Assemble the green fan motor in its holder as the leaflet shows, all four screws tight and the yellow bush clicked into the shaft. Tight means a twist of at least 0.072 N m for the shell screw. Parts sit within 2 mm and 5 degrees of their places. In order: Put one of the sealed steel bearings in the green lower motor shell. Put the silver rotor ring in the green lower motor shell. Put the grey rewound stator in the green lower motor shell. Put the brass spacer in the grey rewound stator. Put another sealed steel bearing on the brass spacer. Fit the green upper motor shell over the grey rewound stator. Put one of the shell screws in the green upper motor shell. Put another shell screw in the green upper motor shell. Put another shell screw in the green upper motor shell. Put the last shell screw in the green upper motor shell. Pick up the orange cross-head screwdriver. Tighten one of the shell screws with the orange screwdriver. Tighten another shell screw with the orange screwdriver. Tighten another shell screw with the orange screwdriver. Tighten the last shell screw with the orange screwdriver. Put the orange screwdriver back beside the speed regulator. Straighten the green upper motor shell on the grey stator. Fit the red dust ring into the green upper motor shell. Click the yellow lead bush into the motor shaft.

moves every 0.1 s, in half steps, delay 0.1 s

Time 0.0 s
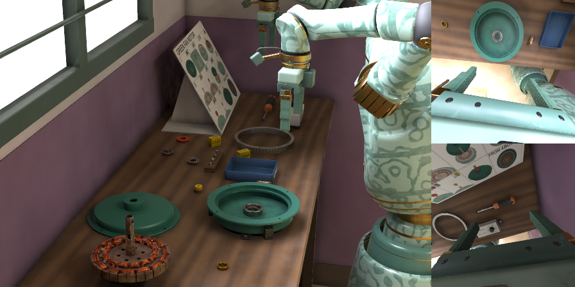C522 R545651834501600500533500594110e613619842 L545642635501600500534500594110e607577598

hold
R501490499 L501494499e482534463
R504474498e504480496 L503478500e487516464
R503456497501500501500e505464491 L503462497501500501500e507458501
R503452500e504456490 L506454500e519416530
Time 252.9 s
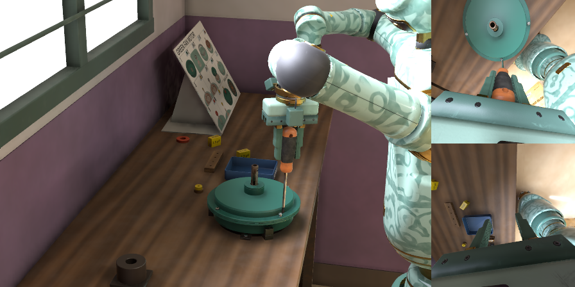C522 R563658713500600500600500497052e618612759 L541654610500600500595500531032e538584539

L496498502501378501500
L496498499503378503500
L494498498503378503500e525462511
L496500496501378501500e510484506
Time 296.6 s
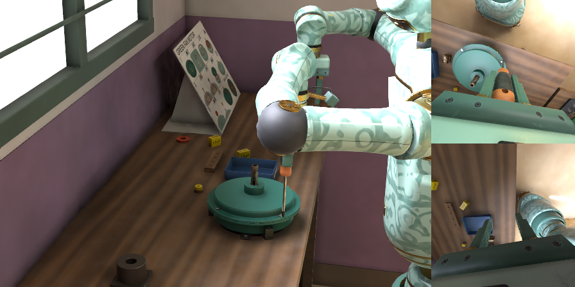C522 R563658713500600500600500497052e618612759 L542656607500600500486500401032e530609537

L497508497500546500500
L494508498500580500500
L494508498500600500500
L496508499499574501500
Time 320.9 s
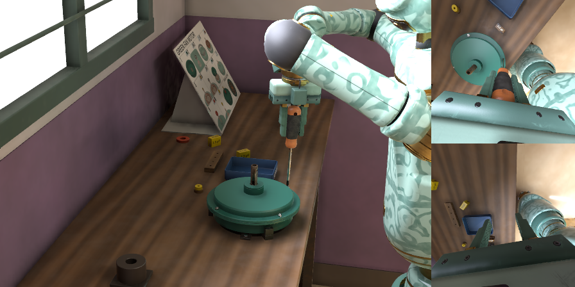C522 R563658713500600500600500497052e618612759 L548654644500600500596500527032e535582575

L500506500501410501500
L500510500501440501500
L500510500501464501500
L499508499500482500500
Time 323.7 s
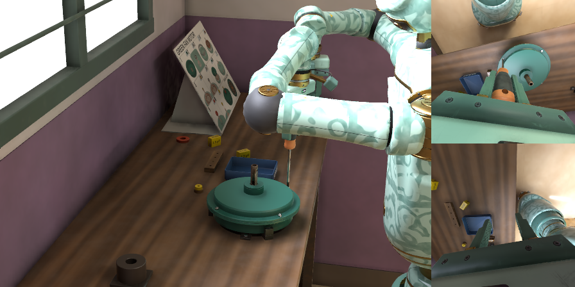C522 R563658713500600500600500497052e618612759 L547655644500600500447500415032e526615577

L501492499503382500500e506442490
L501496499501380501500e510444495
L501498499501380501500
L503498500503380500500
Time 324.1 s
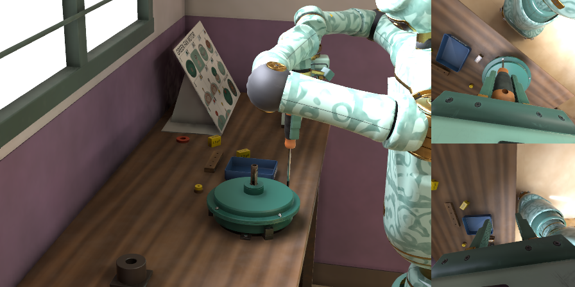C522 R563658713500600500600500497052e618612759 L547654644500600500530500405032e527603575

L503498500503382500500
L500498500503380500500
L500498500501380501500
L500498500501380501500
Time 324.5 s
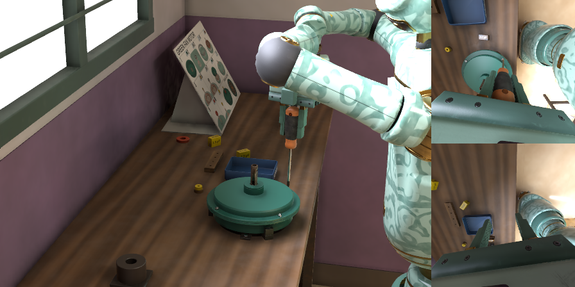C522 R563658713500600500600500497052e618612759 L548654644500600500593500462032e531590574

L500496500501380501500
L500498500503380500500
L500500500504386501500
L500506500501410501500
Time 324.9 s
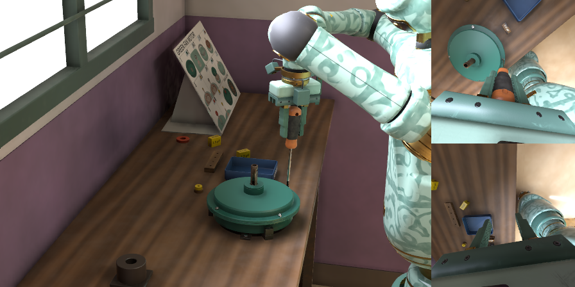C522 R563658713500600500600500497052e618612759 L548654644501600500588500547032e537578576

L500510500501440501500
L500510500501464501500
L499510499501484501500
L499510499500508500500
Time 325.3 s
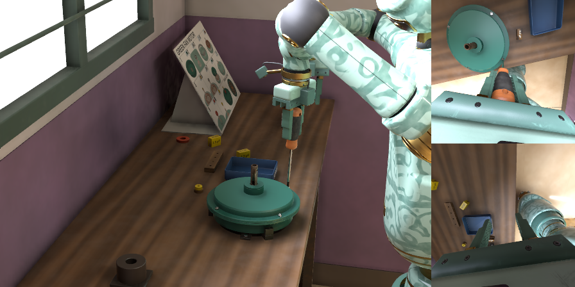C522 R563658713500600500600500497052e618612759 L548655644500600500562500578032e542572578

L500508500500536500500
L500508500499574501500
L501508499499608499500
L499508499499624499500
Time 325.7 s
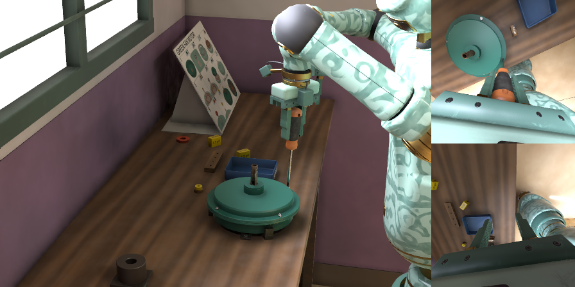C522 R563658713500600500600500497052e618613759 L548655644500600500586500552032e540575577

L501508499499624499500
L501508499499624499500
L501508499499626499500
L499508499497626497500
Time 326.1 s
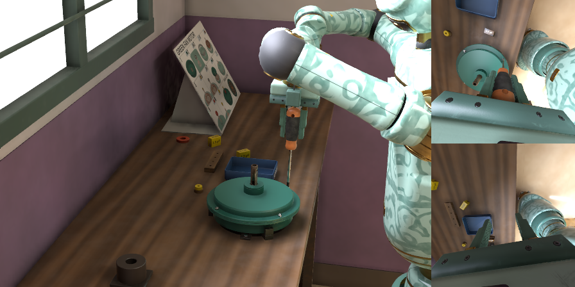C522 R563658713500600500600500497052e618613759 L548655644500600500594500466032e533587575

L499508499497628497500
L500508497499628499500
L500508497499624499500
L500508500497624497500e486572506
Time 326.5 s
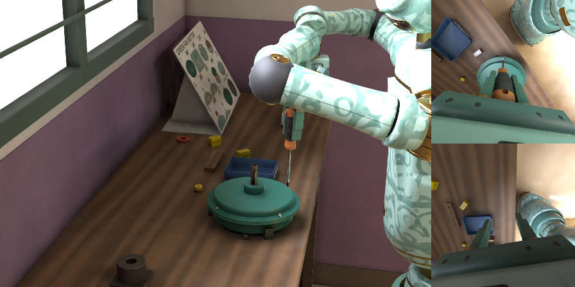C522 R563658713500600500600500497052e618613759 L548655644499600500531500405032e528599575

L500508500497626497500e489574509
L500508500497628497500e492572509
L500508500500618497500
L500508500500576497500
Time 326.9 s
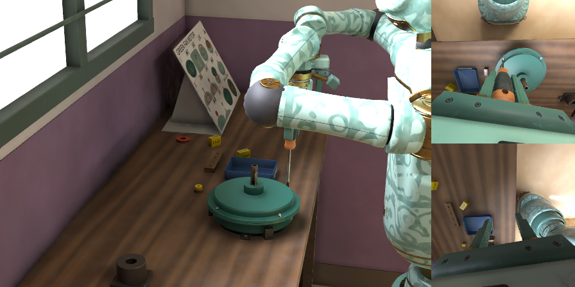C522 R563658713500600500600500497052e618613759 L547655644499600499446499416032e526611576

L500508500501530499500
hold
hold
L500500500501454499500
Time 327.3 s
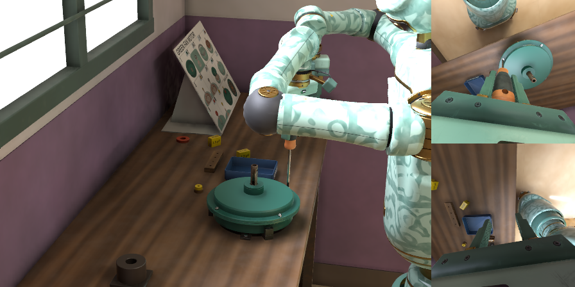C522 R563658713500600500600500497052e618613759 L547655644499600500428499430032e526616577

L501494499503404500500
L501492499503382500500e505444488
L501492499503380500500e508444491
L501496499501380501500e509444492
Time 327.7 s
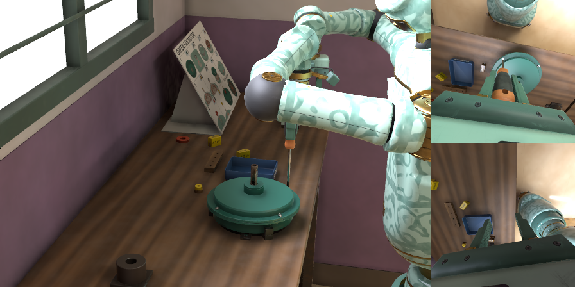C522 R563658713500600500600500497052e618612759 L547654644500600500486500401032e526608575

L501498499501380501500
L501498499503380500500
L501496499503380500500
L501498499503382500500
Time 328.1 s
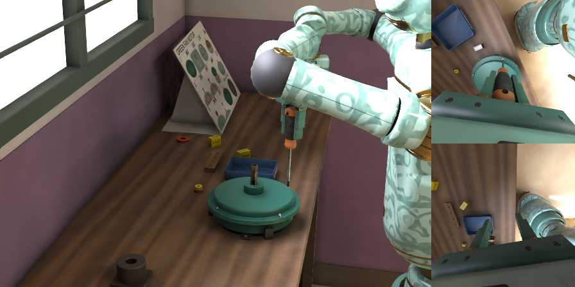C522 R563658713500600500600500497052e618613759 L548654644500600500568500427032e529596574

L501498501501382501500
L501498501501380501500
L500496500501380501500
L500498500503380500500
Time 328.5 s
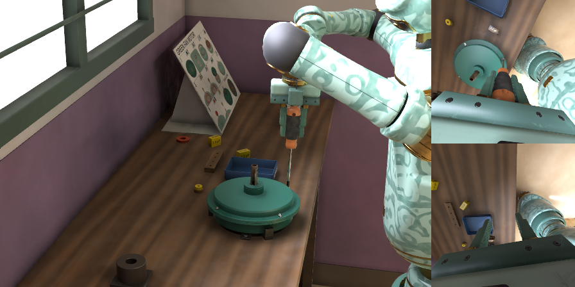C522 R563658713500600500600500497052e618613759 L548654644500600500600500506032e534583575

L500500500504386501500
L500506500501410501500
L500512500500438500500
L497510500501464501500
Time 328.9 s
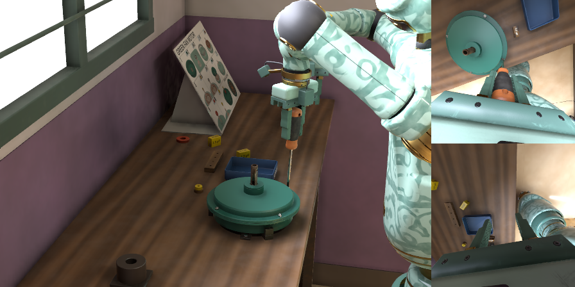C522 R563658713500600500600500497052e618613759 L548655644500600500571500571032e541574577

L499510499501482501500
L499510499501510501500
L500508500500538500500
L501508499499574501500
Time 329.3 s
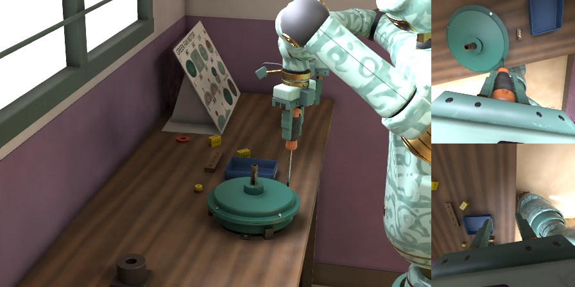C522 R563658713500600500600500497052e618613759 L548655644500600500566500575032e542572578

L501508499497606500500
L500508497499622499500
L499508499497626497500
L500508497499626499500
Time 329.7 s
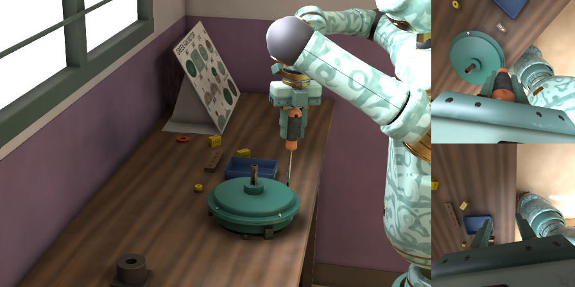C522 R563658713500600500600500497052e618613759 L548655644500600500599500510032e536581576

L501508499499626499500
L500508500499626499500
L499508499497626497500
L499508499497626497500
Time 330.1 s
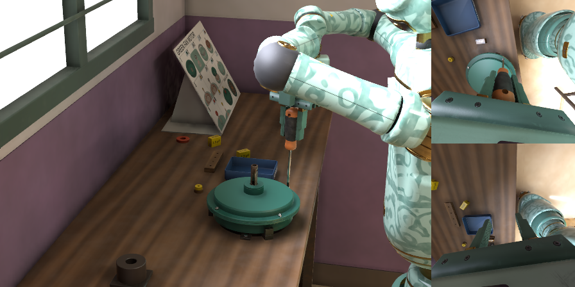C522 R563658713500600500600500497052e618613759 L548655644500600500569500428032e530593575

L499508499499626499500
L500508500499628499500
L500508500499626499500
L500508500499624499500e492572509
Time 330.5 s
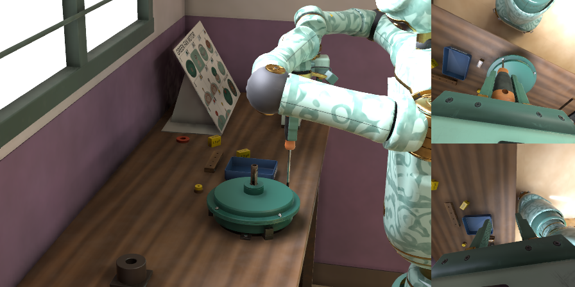C522 R563658713500600500600500497052e618613759 L547655644500600500486499401032e527604575

L499508499499616499500e495570509
L499508499499576499500
hold
L500508500501508499500
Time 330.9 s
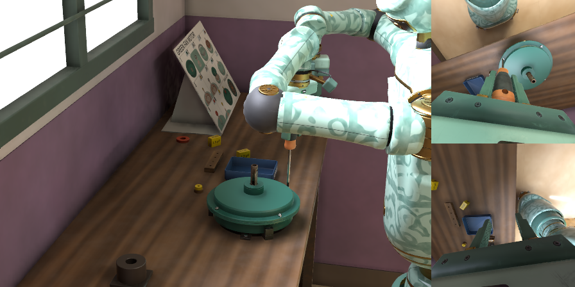C522 R563658713500600500600500497052e618612759 L547655644500600500429499430032e526615577

hold
hold
L500500500500452500500
L500492500503404500500
